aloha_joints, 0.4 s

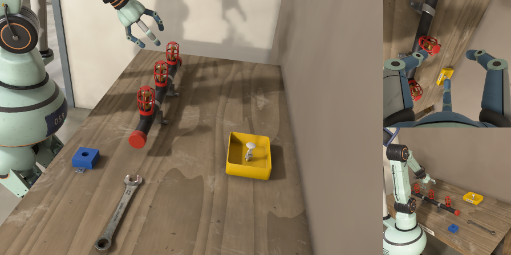R joints -26 -15 144 -43 5 65, 354 167 1075, 59 26 -76, 80 -9 59, 84, tips 0 -50 146, 43 25 146, -43 25 146. Torso joints 268. Base. Camera 639 -943 1471, -10 83 -55, 99 16 7
[-0.449, -0.267, 2.508, -0.743, 0.092, 1.139, 0.59, 0.000, -0.050, 0.146, 0.043, 0.025, 0.146, -0.043, 0.025, 0.146, 0.268, 0.000, 0.000, 0.000]

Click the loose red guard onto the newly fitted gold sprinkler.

done
